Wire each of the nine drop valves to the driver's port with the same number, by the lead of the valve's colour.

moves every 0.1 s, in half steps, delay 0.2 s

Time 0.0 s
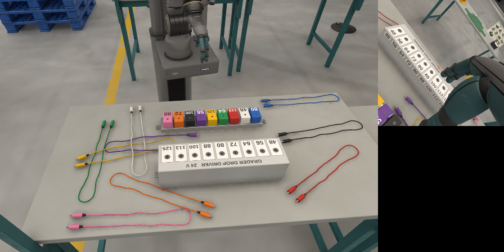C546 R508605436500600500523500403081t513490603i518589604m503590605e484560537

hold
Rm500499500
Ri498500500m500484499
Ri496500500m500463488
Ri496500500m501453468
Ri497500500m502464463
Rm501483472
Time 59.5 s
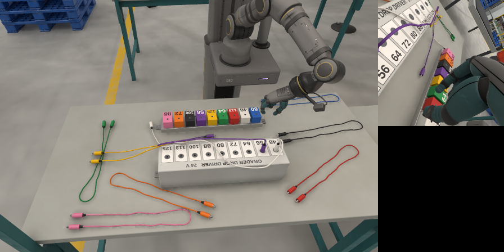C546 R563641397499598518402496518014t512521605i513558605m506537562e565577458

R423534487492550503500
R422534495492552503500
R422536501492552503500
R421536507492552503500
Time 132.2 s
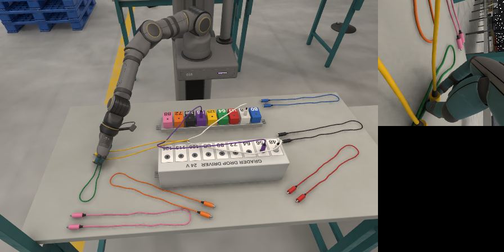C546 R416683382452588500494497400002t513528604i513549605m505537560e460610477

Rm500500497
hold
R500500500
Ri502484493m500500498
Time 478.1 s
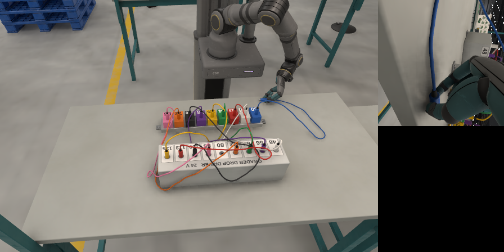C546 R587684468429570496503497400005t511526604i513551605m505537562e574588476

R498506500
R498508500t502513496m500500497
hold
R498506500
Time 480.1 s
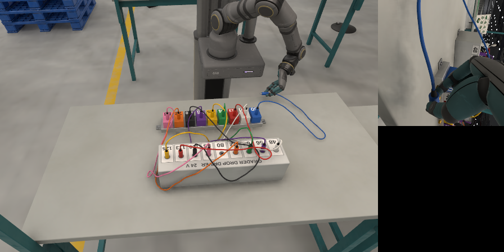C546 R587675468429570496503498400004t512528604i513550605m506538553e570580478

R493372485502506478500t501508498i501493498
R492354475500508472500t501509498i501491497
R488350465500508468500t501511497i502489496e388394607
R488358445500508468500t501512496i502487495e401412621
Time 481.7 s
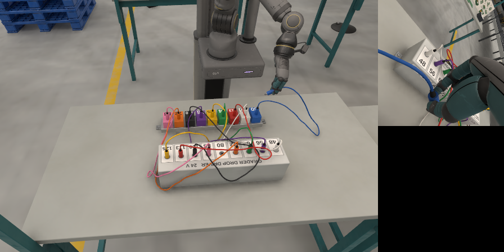C546 R570633417482598502486500401003t512528604i515549605m506538553e535555499

R388500386492508467500
R388500384492508467500
R388502386492508467500
R388506384492510467500
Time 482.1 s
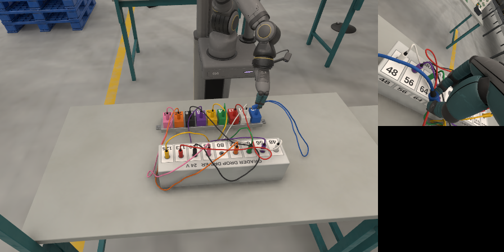C546 R551633397502600499481500402003t512529604i514549605m506538553e523560491

R392516386492510467500
R401542397492510467500
R414568414492510467500
R440582440492508475500
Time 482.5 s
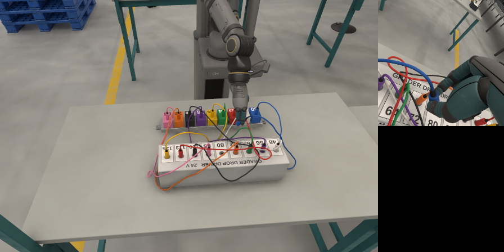C546 R535635379519598496476500403003t512529604i514549605m506538553e511573482

R464580465493506483500
R485558485
Rt503510497i501489496
Rt503505499i500494498
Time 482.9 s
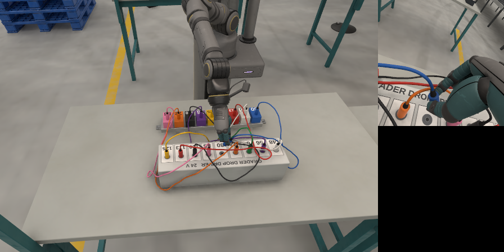C546 R528646372530595492472500404003t512529604i514549605m506538553e506582477

R500504500
hold
Rt501507498
hold
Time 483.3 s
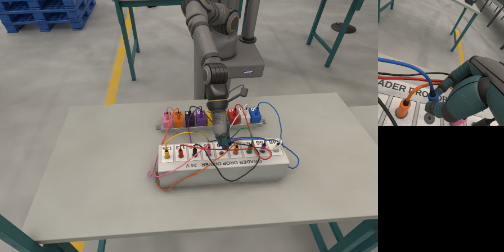C546 R528649371530595491472500404004t513527604i513549605m506538553e505584476

hold
hold
R502500500
hold
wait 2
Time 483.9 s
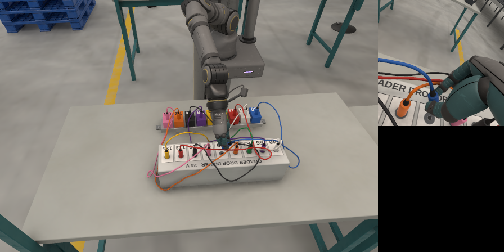C546 R528649371530595491472500404004t513527604i513549605m506538553e505584476

hold
R500502502500500498500
R500508502498500496500
R500512502498500494500t500507498
R500514500498500494500
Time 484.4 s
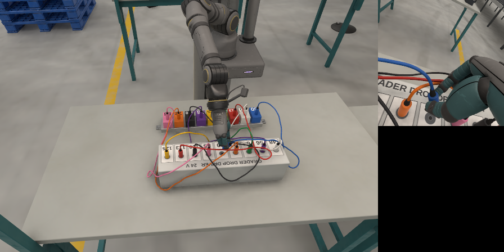C546 R528649372531595491472500404004t513527604i513549605m506538553e505584476

R498520500
R498524500
R498524500500500498500
R500518500
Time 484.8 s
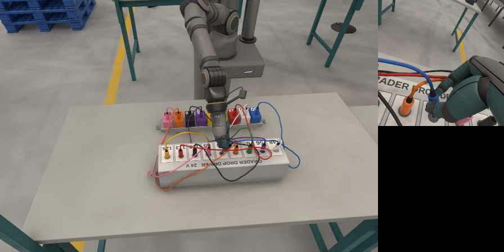C546 R528652372533594490472500404004t512527604i513549605m506538553e504586476

hold
hold
hold
hold
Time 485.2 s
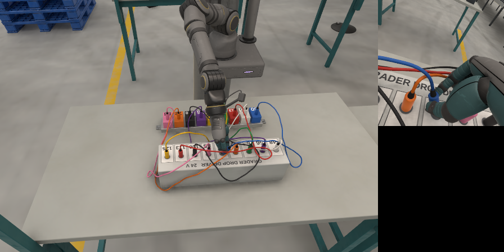C546 R528654372534594490472500404004t513527604i513549605m506538553e504587476

hold
R498502502
R496502502500500502500
R490500503502500506500
R484498505503500510500
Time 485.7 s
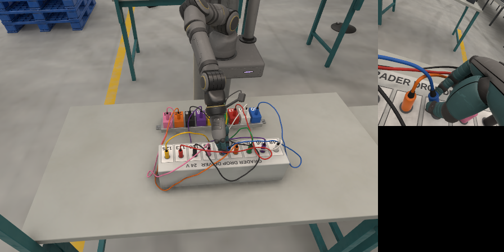C546 R528654372534594490472500404004t513527604i513549605m506538553e504587476

R479496507503500510500t501509497i501492497
R477498506503500510500t501508498i501494498
R479498507501500508500t500509497i501492497
R484500505502500506500t501511497i502490497
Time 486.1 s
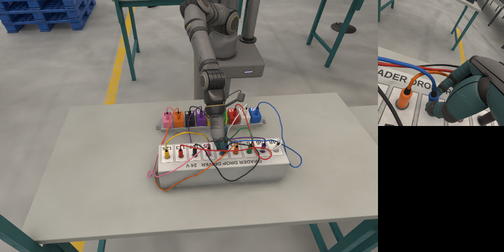C546 R526654373530595491472500404004t513528604i513549605m506538553e504586476

R490500503t501513496i502488496
R496500502t501514495i502487495
R502500500t501515495i502485494
R506500498t501516494i503484493
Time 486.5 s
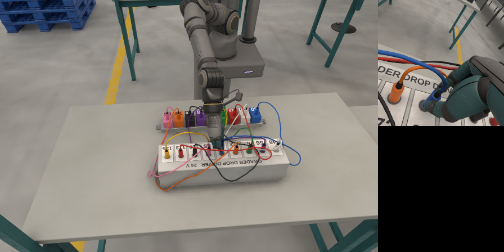C546 R523654373527596492472500404003t514528604i514549605m506538553e504585477

R508500497
R508500497
R504502498t501511496i500490496
R502504500t501506498i498494498
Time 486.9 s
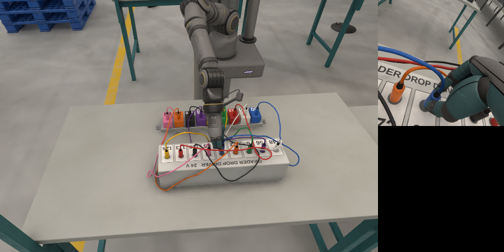C546 R524654373527596492472500404003t513528604i515549605m506538553e504585476

R498506500
R498508500t502508498i500493498
R498508500t501510497i501491497
Rt501511497i502489496
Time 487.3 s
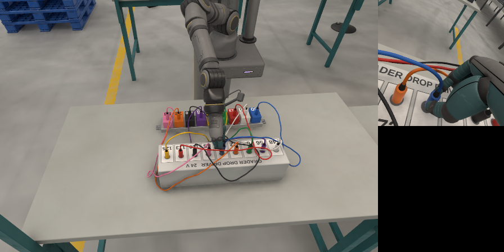C546 R525654373527596492472500404004t513528604i514550605m506538553e505585476

Rt501513496i502487495
Rt501514495i502486494
Rt501516495i502484494
hold
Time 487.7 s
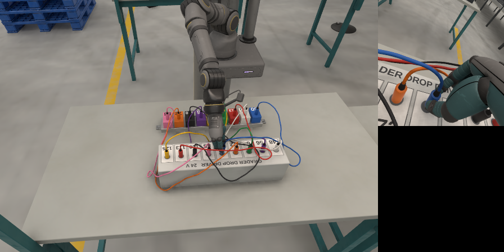C546 R525654373527596492472500404003t514528604i514549605m506538553e505585476

Rt501519493i503482493
R498510502t502525488i505475487
R498514502t503526488i505474486
R498514502t503527487i501473485
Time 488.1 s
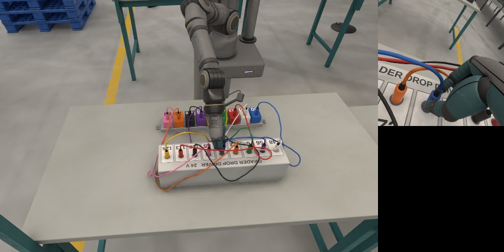C546 R525654373527596492472500404002t514529604i516549605m506538553e505585476

R498516502t504526488
R498518502i505474486
R498520502
R500522502
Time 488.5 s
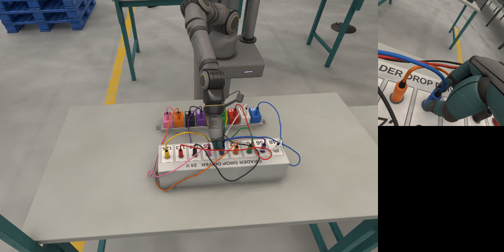C546 R524655373527596492472499404002t513529604i514549605m506538553e504585476

R500524502
hold
R500516502
hold
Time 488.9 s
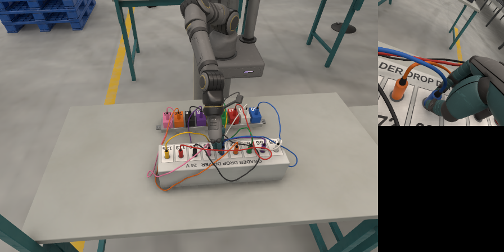C546 R524656373527596491472499404002t514529604i513549605m506538553e504586476

hold
R500508502t501514495i503486495
R500502502t499500500i500499500
Rt500499500i500501500
R500498500t499498500i499501500
R496482502t500498500i500501499
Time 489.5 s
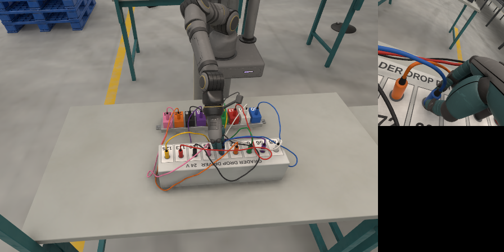C546 R524656373527596492472500404004t515528604i514551605m506538553e504586476

R492458503t500500499i500499500
R486420503t499494500i499504499m500500501
R484392505i499506500m500499504
R488388503i499505500m500499503e502466524
